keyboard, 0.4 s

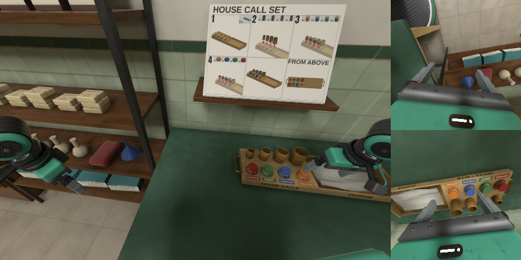R 429 425 291, 2 96 27, -99 -1 12, 103. L -389 415 250, -1 99 13, -88 -6 46, 104. Base. Head -8 40. Camera 1415, 0 64 76, 100 0 0

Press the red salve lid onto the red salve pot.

R> d53 r11 s25 k1 e1 z7 L> z6
